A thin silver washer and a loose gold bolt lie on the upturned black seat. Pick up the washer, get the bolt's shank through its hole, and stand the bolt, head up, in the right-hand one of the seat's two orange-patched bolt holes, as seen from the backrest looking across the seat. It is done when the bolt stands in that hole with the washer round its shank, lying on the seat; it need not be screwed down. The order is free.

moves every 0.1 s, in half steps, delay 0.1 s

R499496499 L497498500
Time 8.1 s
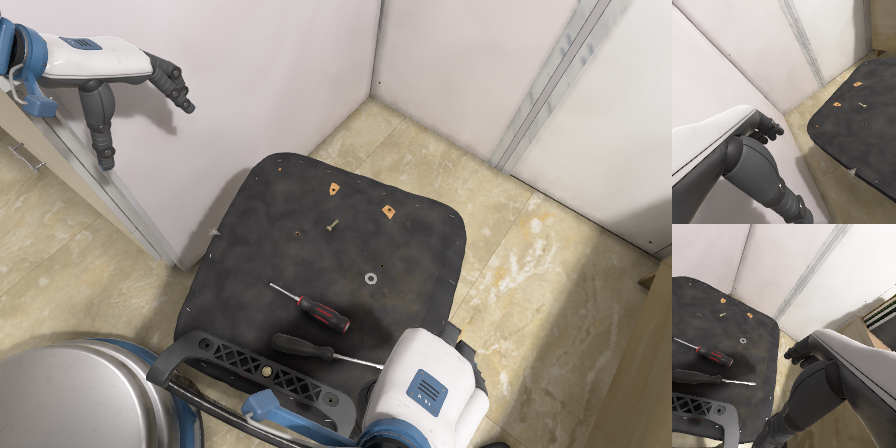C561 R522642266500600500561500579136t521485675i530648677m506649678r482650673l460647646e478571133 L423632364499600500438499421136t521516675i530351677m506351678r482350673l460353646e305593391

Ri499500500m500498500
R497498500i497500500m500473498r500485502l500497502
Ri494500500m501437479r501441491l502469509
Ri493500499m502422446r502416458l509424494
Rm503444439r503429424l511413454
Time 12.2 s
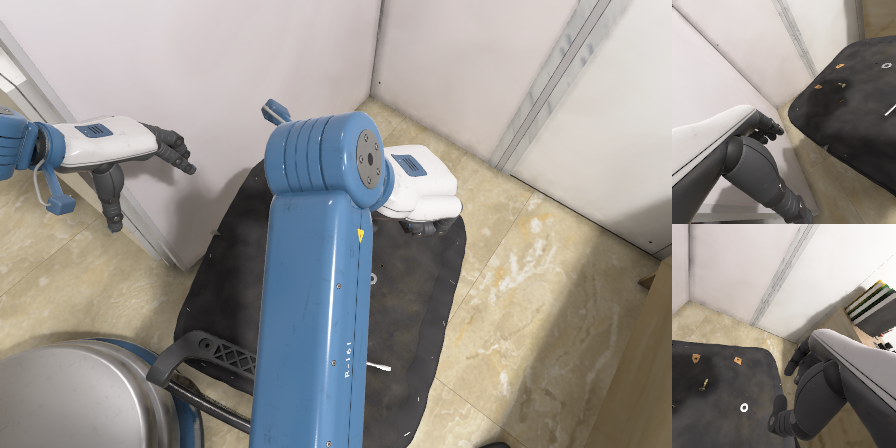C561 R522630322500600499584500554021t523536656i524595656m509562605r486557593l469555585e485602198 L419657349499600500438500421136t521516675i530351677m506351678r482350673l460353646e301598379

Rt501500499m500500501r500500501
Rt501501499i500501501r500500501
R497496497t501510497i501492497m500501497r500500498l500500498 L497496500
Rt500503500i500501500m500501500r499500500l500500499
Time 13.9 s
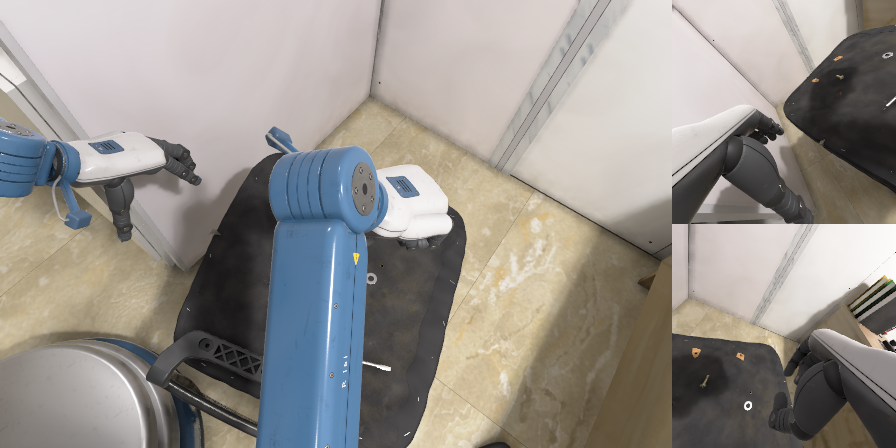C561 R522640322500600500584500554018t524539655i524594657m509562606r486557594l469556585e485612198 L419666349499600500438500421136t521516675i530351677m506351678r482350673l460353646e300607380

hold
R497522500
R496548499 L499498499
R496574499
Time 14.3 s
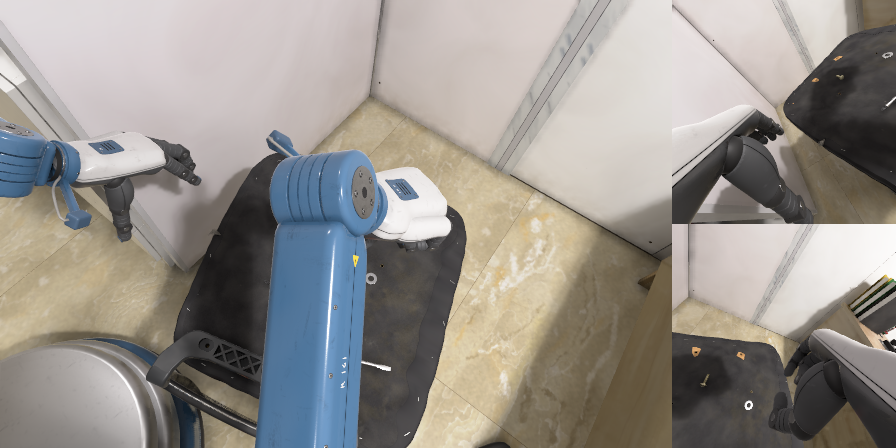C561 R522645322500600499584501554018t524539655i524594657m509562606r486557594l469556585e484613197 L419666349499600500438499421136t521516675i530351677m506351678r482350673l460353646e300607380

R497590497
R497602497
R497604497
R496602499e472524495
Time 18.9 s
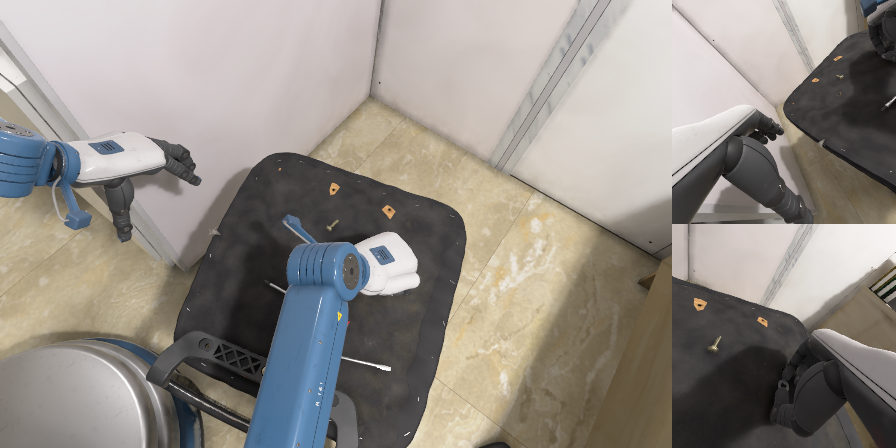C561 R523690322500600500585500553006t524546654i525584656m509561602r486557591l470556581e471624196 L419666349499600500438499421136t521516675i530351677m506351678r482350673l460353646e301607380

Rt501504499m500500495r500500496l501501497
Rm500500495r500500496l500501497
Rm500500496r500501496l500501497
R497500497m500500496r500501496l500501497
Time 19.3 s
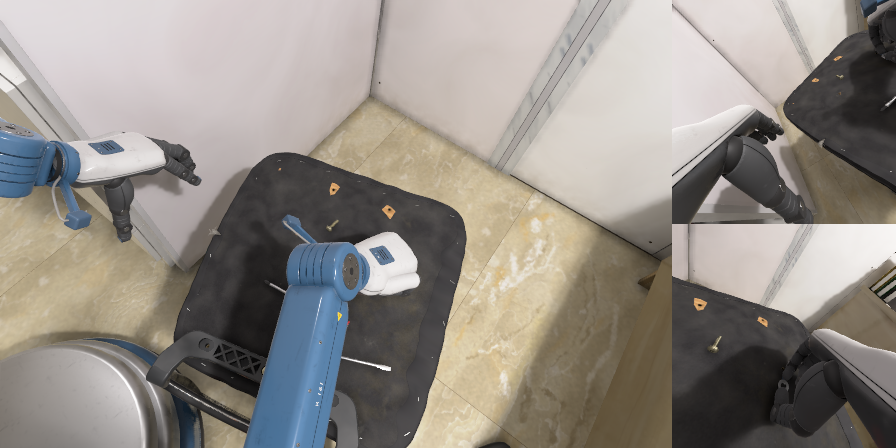C561 R523690322500600500585500553006t525546655i525585656m509561596r486557586l470558578e471624196 L419666349499600500438500421136t521516675i530351677m506351678r482350673l460353646e301607380

R497494497
R497484497m500501497r499501497l500501497
R499476501
R499470507t500503499m500502499r499502499l500500499
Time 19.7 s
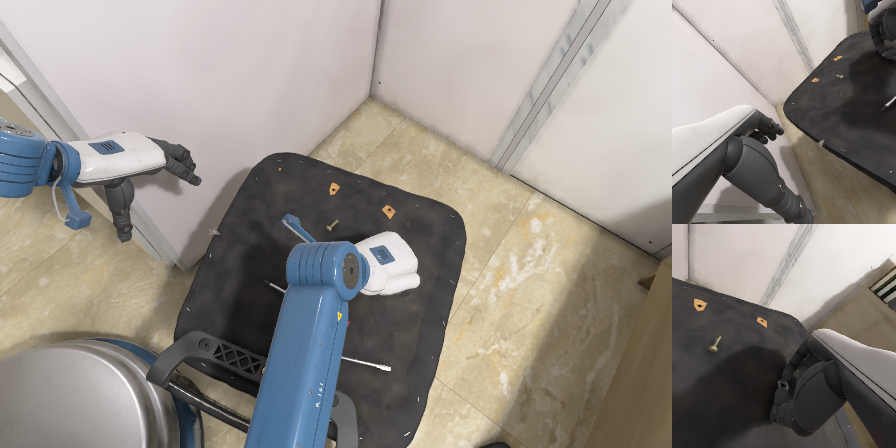C561 R522688322500600500585500553006t525546655i525585656m509562592r486558582l469559574e472623195 L419666349499600500438499421136t521516675i530351677m506351678r482350673l460353646e301607380

R502468516t500502499m500501502r500501501l501499502
R507466528m500500503r500500502
R511468552i500497499m500499503r500500502l501499503
R516474573m500499502r500500502
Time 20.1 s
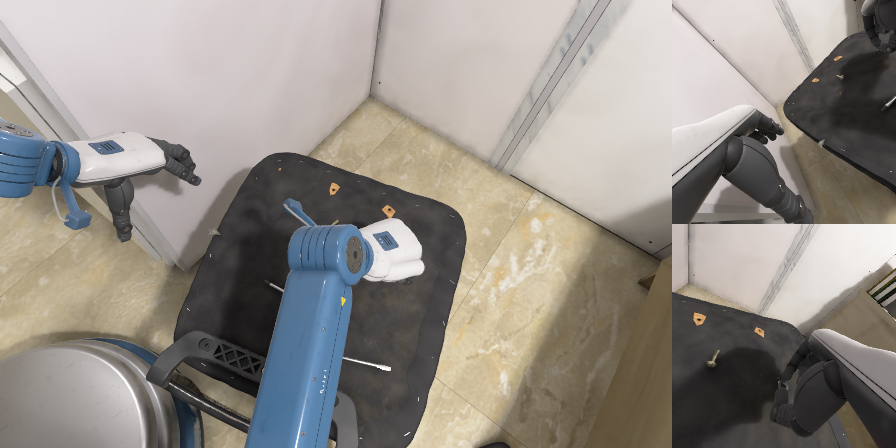C561 R524681329500600500585500553006t525546655i525584656m509562595r486559584l470558576e473623202 L419666349499600500438500421136t521516675i530351677m506351678r482350673l460353646e301607380

R521486588e511496596
R523494593
R520504587t500503499
R518510574t500504499r500500499
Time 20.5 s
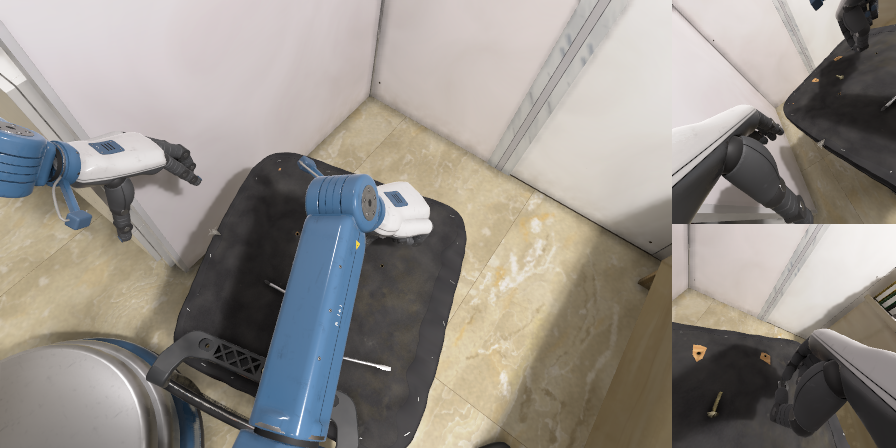C561 R529681347499600499584502553006t525546655i525584656m509562595r486559586l470557577e475622222 L419666349499600500438500421136t521516675i530351677m506351678r482350673l460353646e301607380

R513514556i501496499m500501499r500500498l500500499
R510512539t500504498m500501498r500501497l500500498
R503506520t500504498m500501497l500501498
R500500506r500501498l501501498
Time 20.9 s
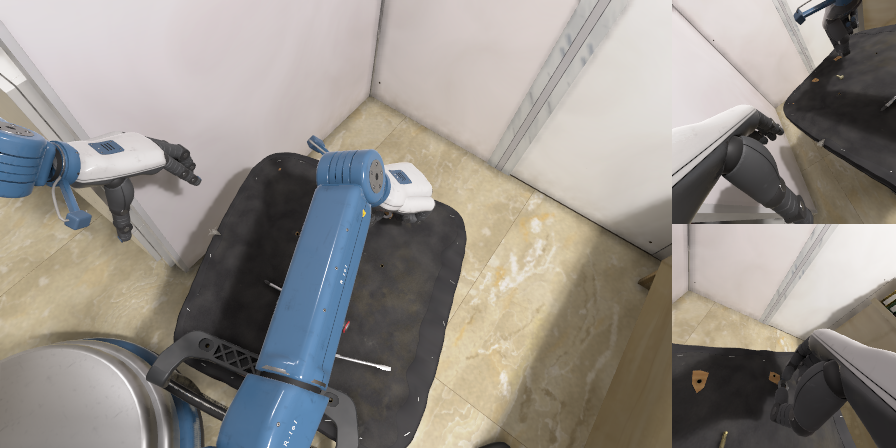C561 R531684357499600499584501553006t524546655i526584657m509563594r486560583l469558576e474621233 L419666349499600500438499421136t521516675i530351677m506351678r482350673l460353646e300607380

hold
Rt500503499i500497498m500500501r499500500l501500500
Rm500500502r500499502l500499502
Rm500499503
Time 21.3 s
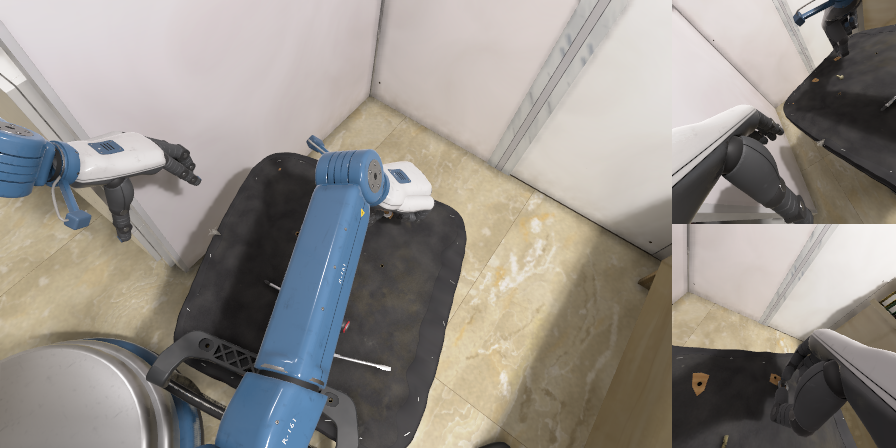C561 R531684357500600500585500553006t524546655i525585657m509563593r486560583l469558575e474621232 L419666349499600500438499421136t521516675i530351677m506351678r482350673l460353646e300607380

R500498497r500499502
R500500497
hold
hold
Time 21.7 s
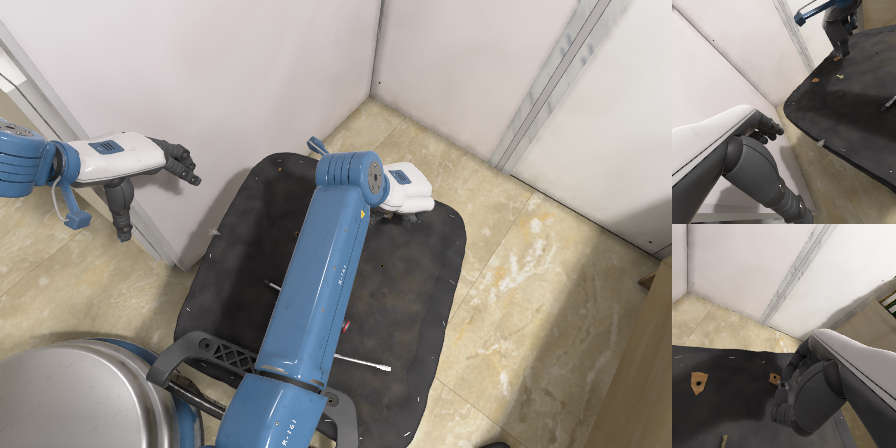C561 R531684357500600500585500553006t524546655i525585657m509562595r486559585l469557577e474622232 L419666349499600500438499421136t521516675i530351677m506351678r482350673l460353646e300607380

hold
R506508514m500500501r500500501l501500501
R512518528
R511518529
R508512521
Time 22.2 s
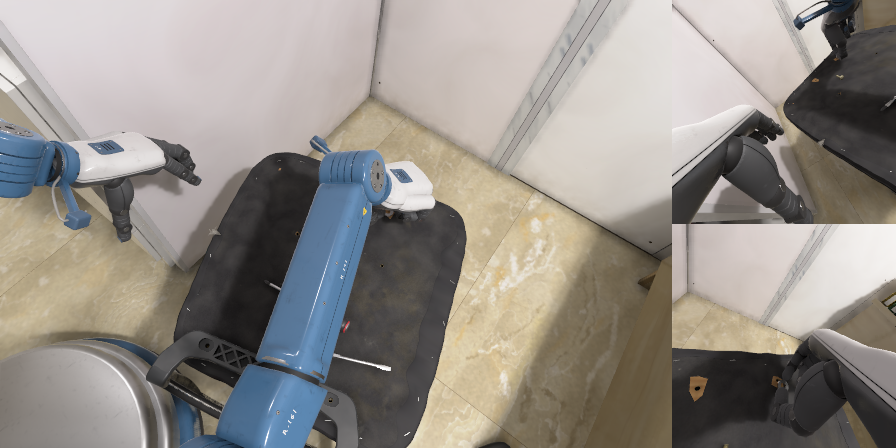C561 R533687360499600499585501553006t524546655i525585657m509562596r486559586l469557578e473621238 L419666349499600500438500421136t521516675i530351677m506351678r482350673l460353646e301607380

R503508508i501496499
R501504501m500501500r500500499l500500499
R500502500m500501499
R497502500i500497498
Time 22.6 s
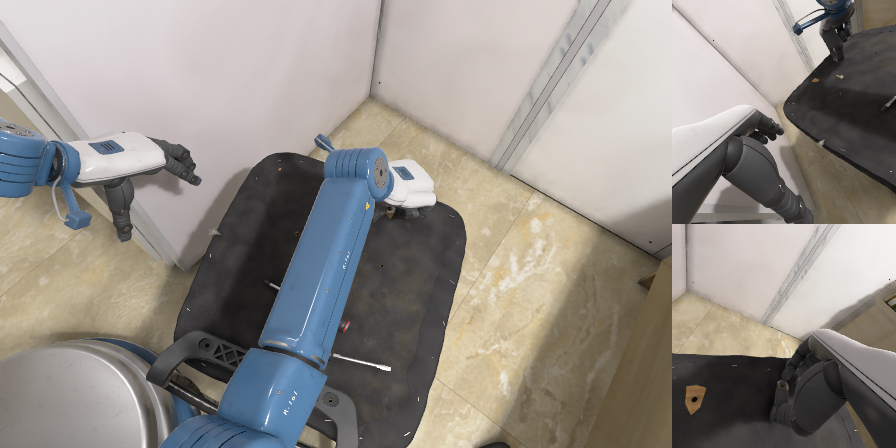C561 R534690362500600500585501553006t524546655i526584657m509562596r486559585l469557577e473621239 L419666349499600500438500421136t521516675i530351677m506351678r482350673l460353646e300607380

Rm500500501l501500500
R499500499r500500501l501500501
hold
hold
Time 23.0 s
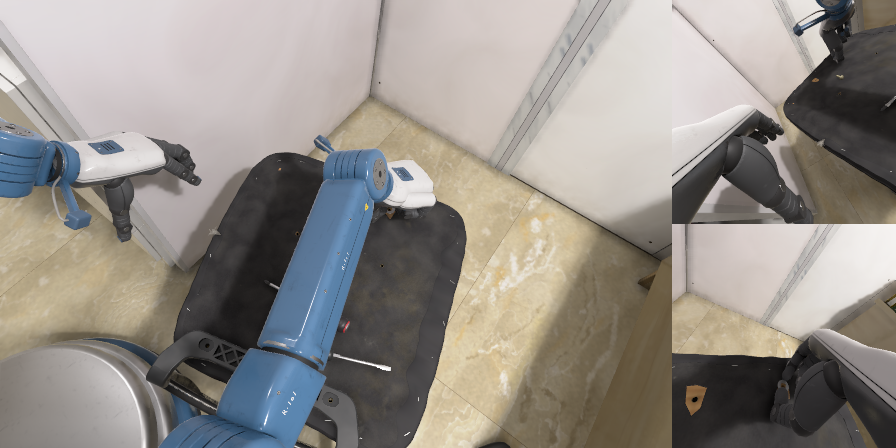C561 R534690363500600500585500553006t524546655i525584656m509562596r486559585l470557577e472621239 L419666349499600500438499421136t521516675i530351677m506351678r482350673l460353646e300607380

Rt500502500i500499500
Rt500501500i500500501r500500499l500500499
Rt500499500i500501500
hold
Rt500498500i500502500
Rt500497500i499503500
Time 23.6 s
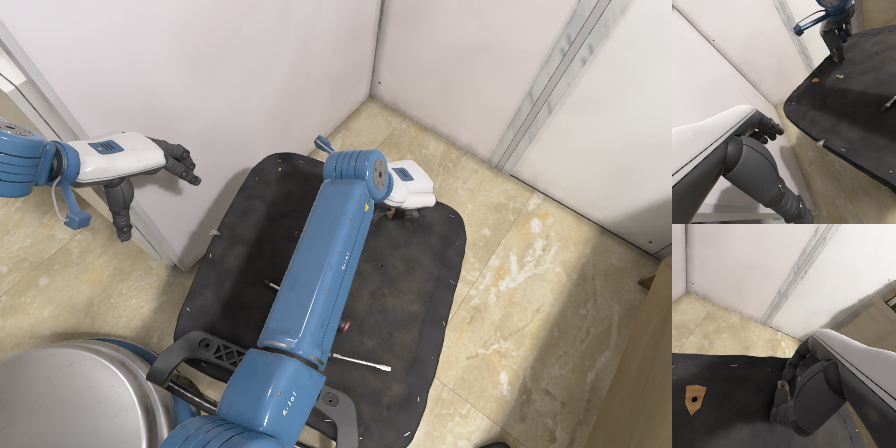C561 R534690362500600500585500553007t524545655i526585656m509562597r486559585l469557577e472621239 L419666349499600500438499421136t521516675i530351677m506351678r482350673l460353646e300607380

Rt500494500i499506500
Rt500494500i499506500
Rt500494500i499505500
Ri499503501
hold
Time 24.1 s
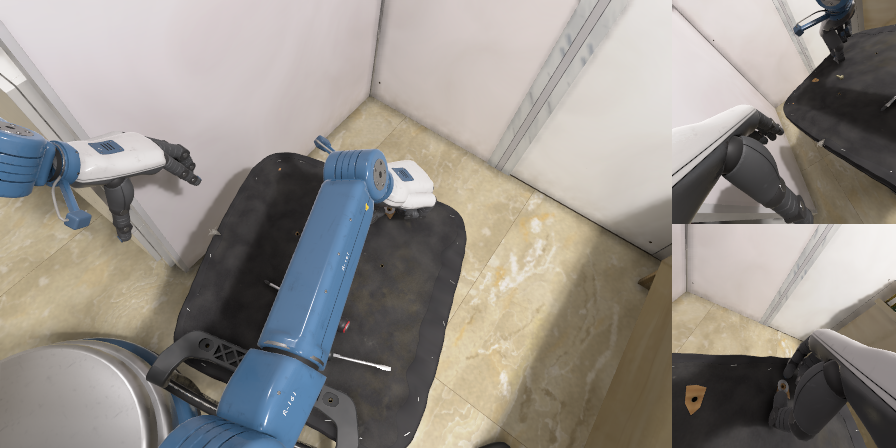C561 R534690362500600500585500553017t524539655i525591656m509562597r486559585l469557577e472621239 L419666349499600500438499421136t521516675i530351677m506351678r482350673l460353646e300607380

hold
Rt500503500
Ri500500501
Rt500503500
R499494499
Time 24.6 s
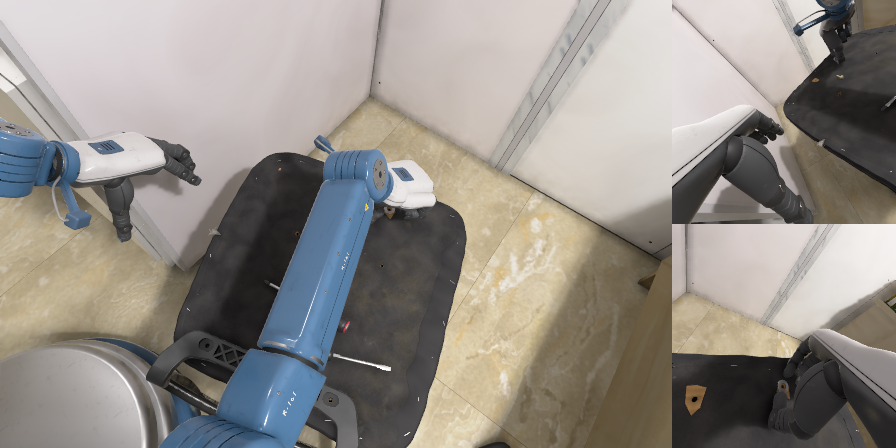C561 R534690362500600500585500553016t524540655i524591656m509562597r486559585l469557577e472621239 L419666349499600500438499421136t521516675i530351677m506351678r482350673l460353646e300607380

R499488499i500500501
R497478500500502500500t500502500m500499509r500499509l501498508
R493470499500506500500t500502499i500497499m500499508r500499508l501498507
R483466495501518499500t500501500i500499500m500500507r500499507l501499506e495502506
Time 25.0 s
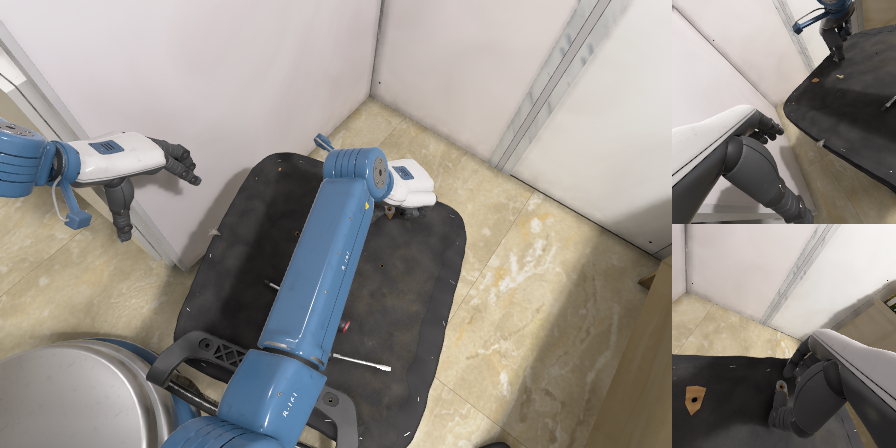C561 R534687362500600500585500552014t524541655i524591657m509561601r486558590l470556581e473621239 L419666349499600500438499421136t521516675i530351677m506351678r482350673l460353646e300607380

R469466490503536500500t500501500
R457470487503550500500
R449478485503558500500i500500499
R446484485501562499500
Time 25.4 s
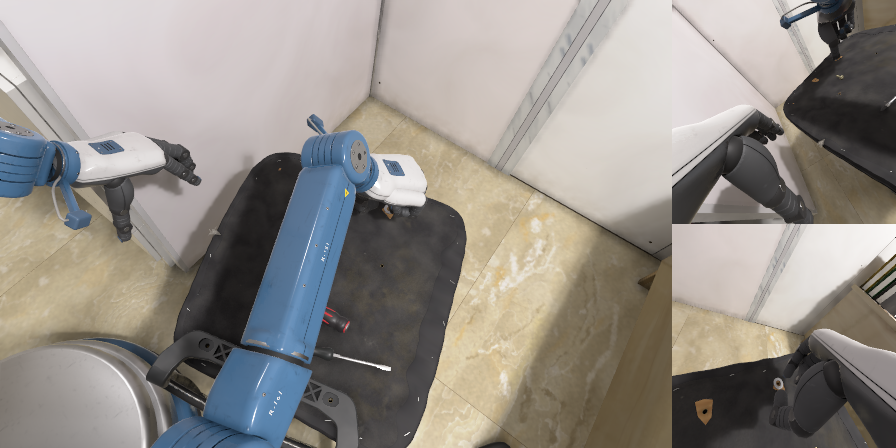C561 R527681360500600503597499526012t524542655i525590657m509562605r486557594l470555584e465625241 L419666349499600500438499421136t521516675i530351677m506351678r482350673l460353646e300607380

R446490485500564500500
R446494485500564500500e447510560
R446498485500564500500
R444504483500564500500
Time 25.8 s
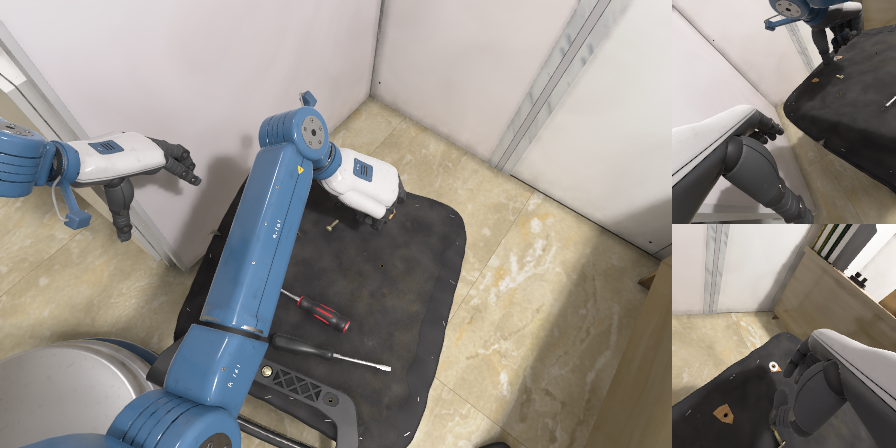C561 R516679356502600507598499479012t524543655i525591656m509562605r486557594l470555584e453630250 L419666349499600500438499421136t521516675i530351677m506351678r482350673l460353646e301607380

R440510482500562500500
R444516483499554499500
R453522486497540500500
R467524491497524500500
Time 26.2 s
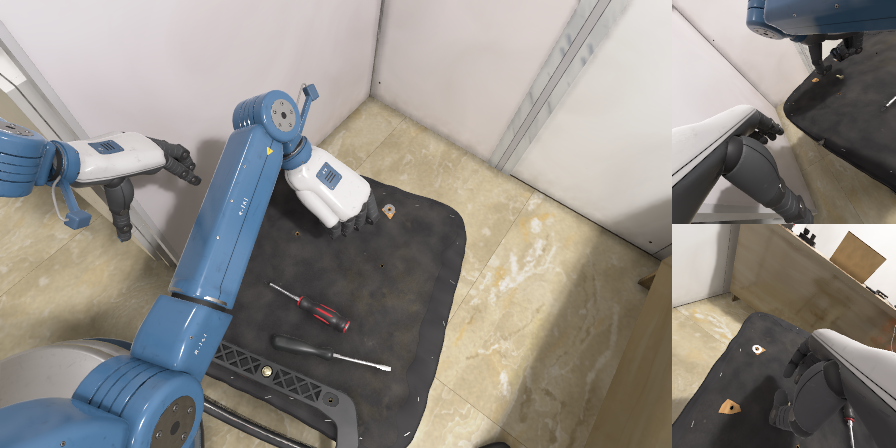C561 R505682353505600508581500441012t524543655i525591656m509562605r486557594l470555584e441631259 L419666349499600500438499421136t521516675i530351677m506351678r482350673l460353646e301607380

R480524495497510500500
R490516496
hold
hold
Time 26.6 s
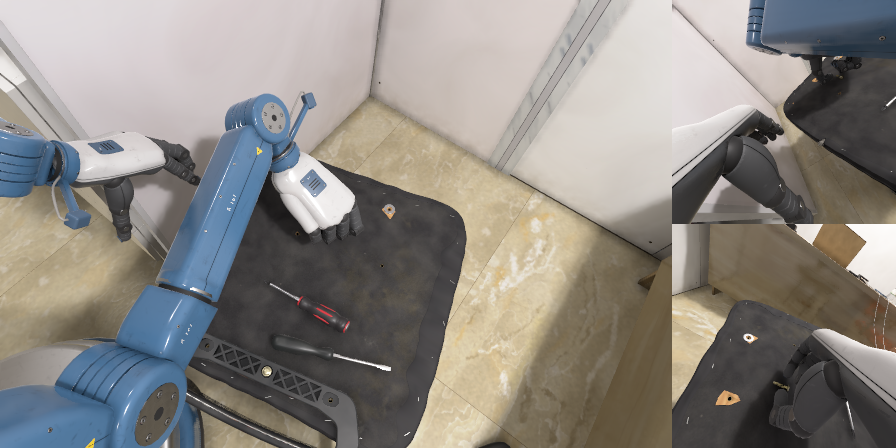C561 R501686352506600506576499435012t524543655i525591656m509562605r486557594l470555584e438632260 L419666349500600500438499421136t521516675i530351677m506351678r482350673l460353646e300607380

hold
hold
R503508494
R504516490
R502518489e507502493
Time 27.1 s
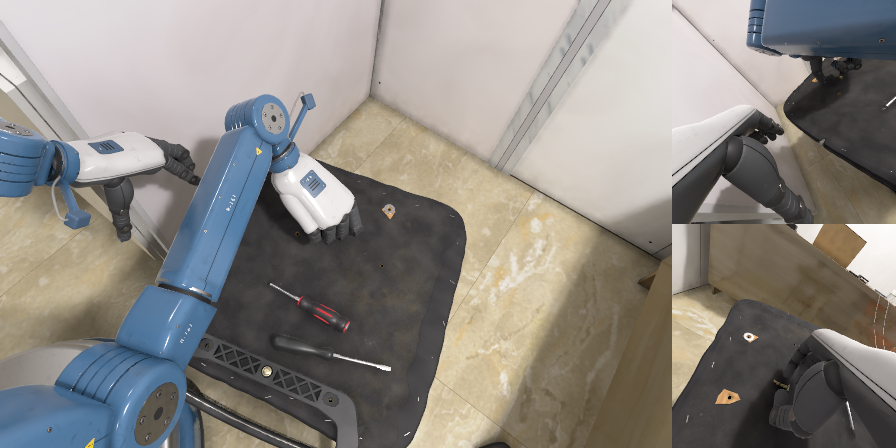C561 R502687351506600506576499435012t524543655i525591656m509562605r486557594l470555584e438632259 L419666349500600500438499421136t521516675i530351677m506351678r482350673l460353646e300607380

R500510494
R500504497
hold
hold
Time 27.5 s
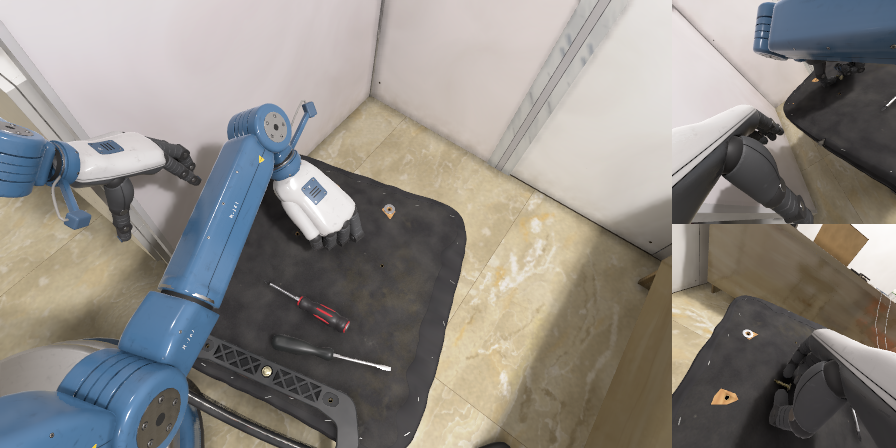C561 R502690351506600506576499435012t524543655i525591656m509562605r486557594l470555584e439632259 L419666349500600500438500421136t521516675i530351677m506351678r482350673l460353646e300607380

Rt500501500i500499500
Rt500505500i500496500
hold
Ri501495500
Rt500502500i501495500
Rt500502500i501495500
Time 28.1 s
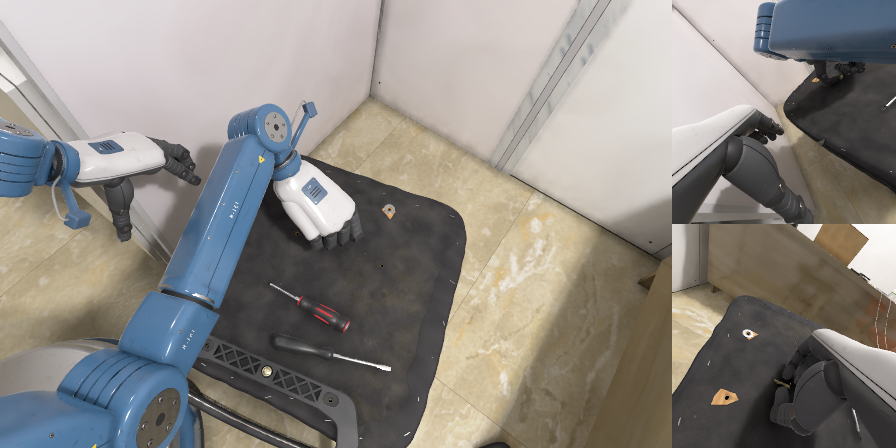C561 R502690351506600506576499435005t524547655i525586656m509562605r486557594l470555584e439632259 L419666349500600500438499421136t521516675i530351677m506351678r482350673l460353646e301608380

Rt500502500i500495500
Rt500503500i500495500
Rt500504500i500495500
Rt500504500i501495500
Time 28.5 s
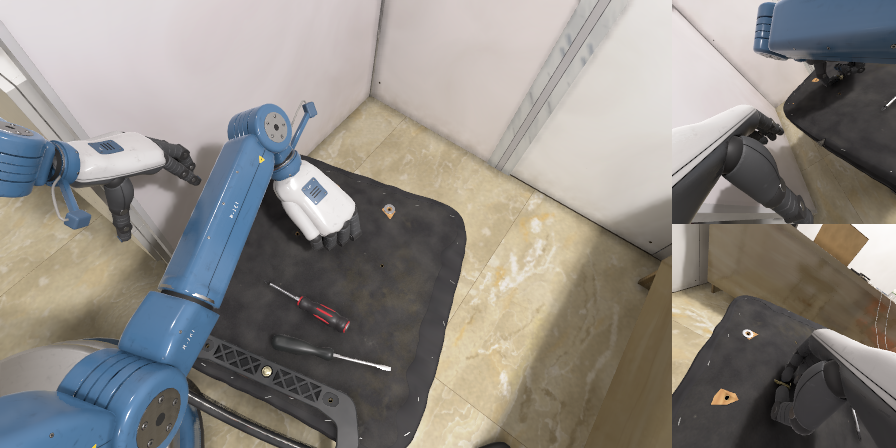C561 R502690351506600506576499435000t524550655i526580657m509562605r486557594l470555584e439632259 L419666349500600500438499421136t521516675i530351677m506351678r482350673l460353646e301608380

Rt500504500i501495500
Rt500504500i501496500
Rt500504500i500497500
R499492499t500501499i500498499
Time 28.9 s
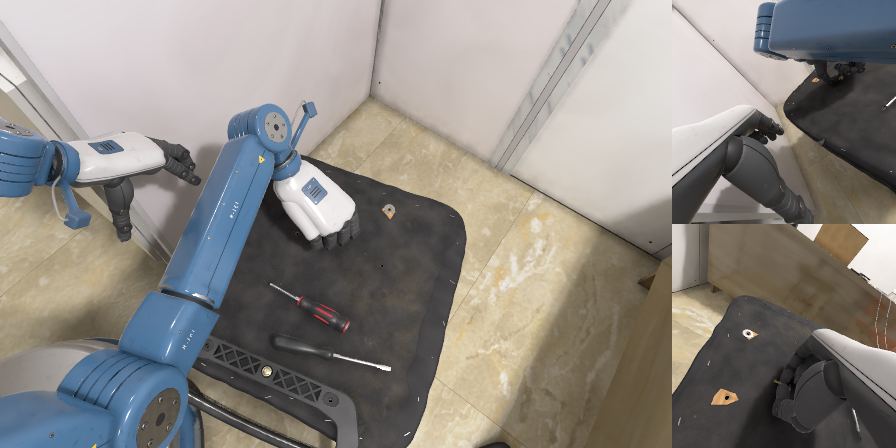C561 R502690351506600506576499435000t524554655i527576657m509562605r486557594l470555584e439632259 L419666349500600500438499421136t521516675i530351677m506351678r482350673l460353646e301607380

R499484499t500503497i500496497m500500497r500500498l500500498
R500476500t501504498i501495498m500500496r500500496l500501497
R500472500i501495498m500500495r500500496l501500496
R500480500t501505498m500500495r500500496l501501496
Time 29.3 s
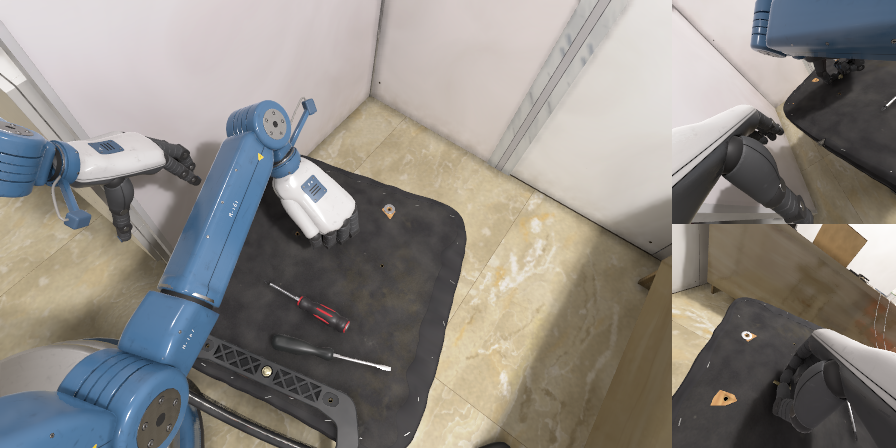C561 R502686351506600506576500435000t525555655i527574657m509562602r486557591l470556582e439632259 L419666349500600500438499421136t521516675i530351677m506351678r482350673l460353646e300608380

Rm500500495r500500496l501501496
Rm500500496r500500496
Rm500500496r500501496l500501497
R500496497m500500496r500501496l500501497
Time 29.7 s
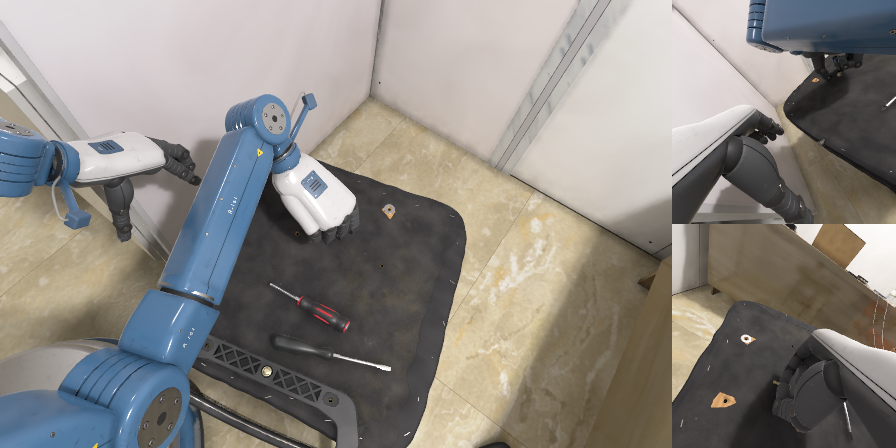C561 R502685351506600506576499435000t525555655i527574657m509562596r486557586l470557578e439632259 L419666349500600500438499421136t521516675i530351677m506351678r482350673l460353646e300608380

R500488497m500500496r499501496l500501497
R501480499m500500496r499501496l500501497
R504472501497494500500
R509468503492488500500m500501497r500502498l500501498
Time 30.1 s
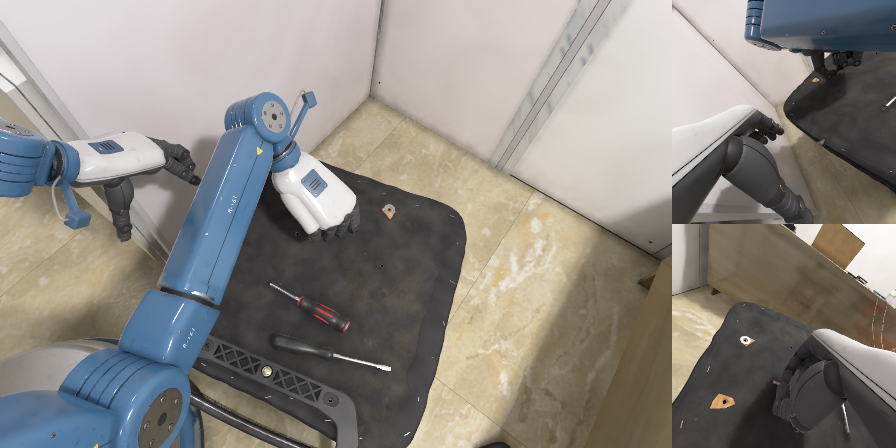C561 R502682351506600506577499436000t525555655i527574657m510562591r486558581l469558574e440632259 L419666349500600500438499421136t521516675i530351677m506351678r482350673l460353646e300607380

R517468508482476499500
R526470513473464497500m500502499r500502499
R530476515470456497500t500506497i501495497r499502499
R530482515469456498500t500507497i501494497
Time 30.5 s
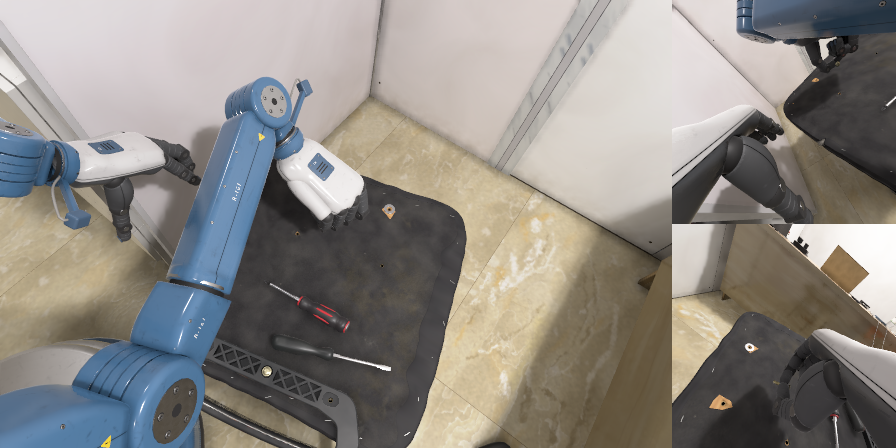C561 R506676352508599492588489454000t525555655i527574657m510564589r486560580l469559572e448627261 L419666349500600500438500421136t521516675i530351677m506351678r482350673l460353646e300608380

R529488513469456498500t500508496i501493496e545472507
R529490513470456497500t501509496i501492496e544474503
R529494513470456497500t501510495i501491495e537476499
R529494513472454498500i502490494
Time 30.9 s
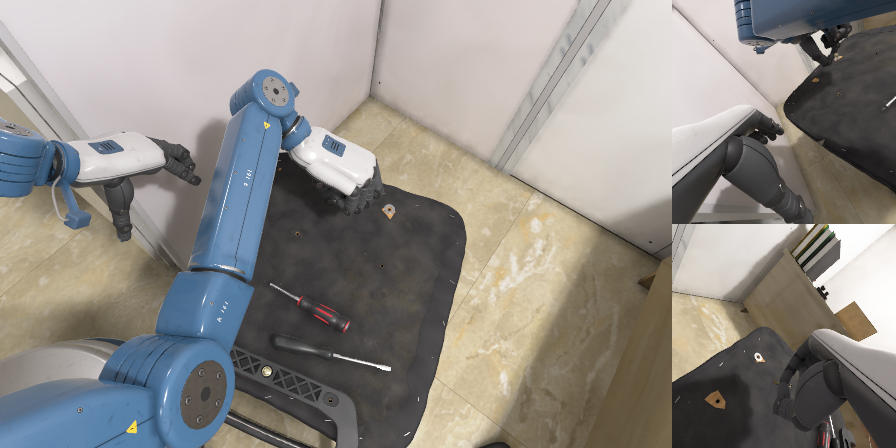C561 R513674354516594471597480489000t524555655i526574657m510564589r485561579l469559572e457622263 L419666349500600500438500421136t521516675i530351677m506351678r482350673l460353646e300607380

R527496512472454498500
R526500511473456497500
R524502512473456497500
R526502511472456498500
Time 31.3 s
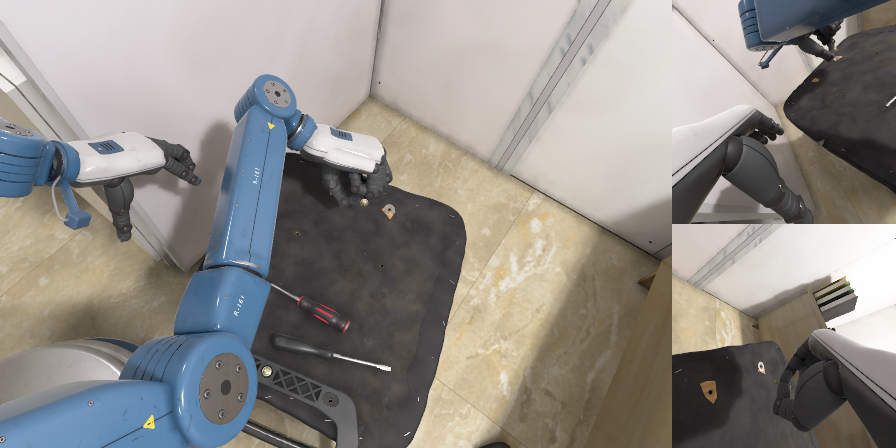C561 R520673357529585457595480526000t524555655i526574657m510564589r485561579l469559572e463618262 L419666349500600500438500421136t521516675i530351677m506351678r482350673l460353646e300607380

R527504509472454498500
R526508511472454498500
R529510510472456498500
R529512510473456497500e532482486
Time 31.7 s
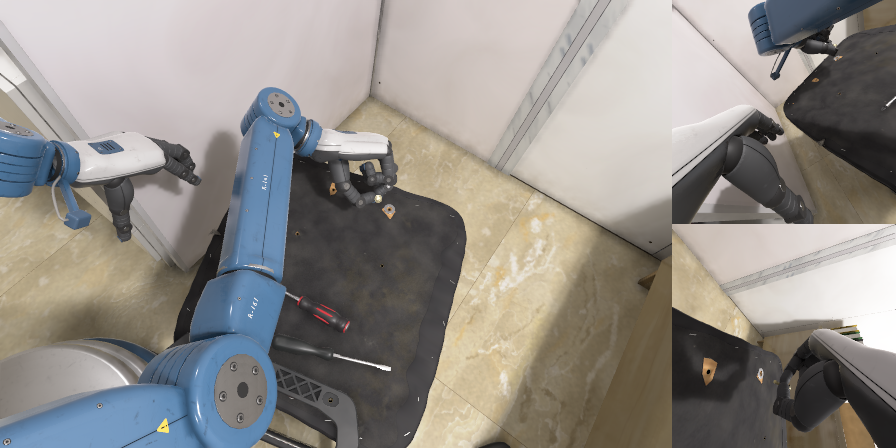C561 R527674359546573450580489559000t524555655i526574657m510564589r485561579l469559572e469615259 L419666349500600500438500421136t521516675i530351677m506351678r482350673l460353646e300607380

R531520508477460498500
R531524508483468501500
R521524504492482500500
R509522503
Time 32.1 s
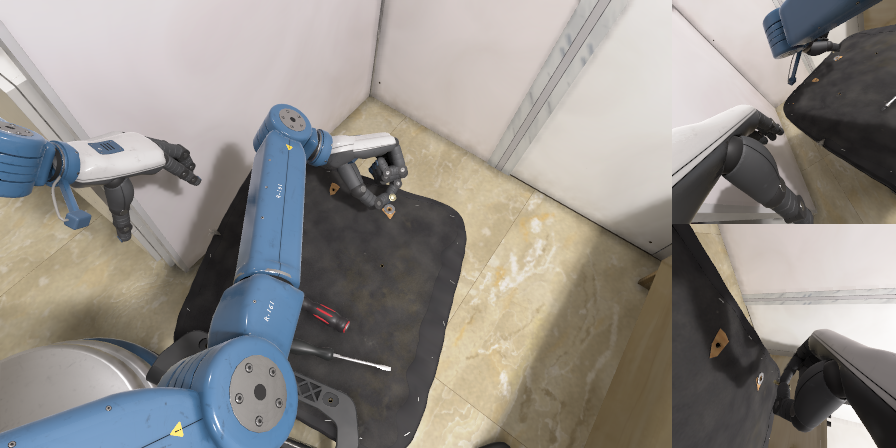C561 R535678361560564451563500578000t524555655i526574657m510564589r485561579l469559572e474612258 L419666349499600500438500421136t521516675i530351677m506351678r482350673l460353646e300607380

R499514501
Rt501509496i502491495
R499498499501498501500t501508496i502492495
Rt501505497i501495497m500500499
